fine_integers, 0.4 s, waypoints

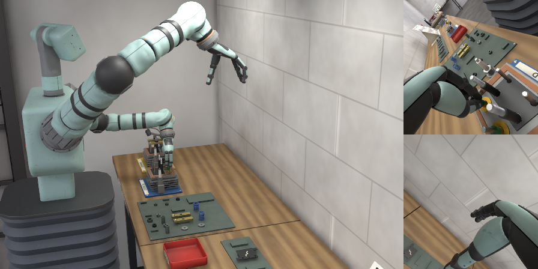R 484 -282 1465, 0 0 -100, 100 0 0, 81, tips 13 -10 103, 18 89 104, 3 90 105. L 409 346 983, 0 -1 -100, -2 100 -1, 0, tips 13 -34 104, 20 -41 104, 5 -42 104. Base. Camera 85 -1640 1756, 22 93 -30, 97 -24 -3
48423,-28160,146484,22213,22209,7,8060,1259,-1033,10330,1784,8897,10429,338,8961,10529,40898,34628,98341,-382,31396,-95,0,1312,-3373,10358,1969,-4149,10443,501,-4219,10365,0,0,0

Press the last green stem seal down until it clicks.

48337,-28368,146452,22220,22216,21,8060,1258,-1032,10331,1784,8896,10429,337,8961,10529,40821,34761,97016,-378,31394,-97,0,1395,-4169,10065,1868,-3849,10343,488,-4079,10288,1,3,1
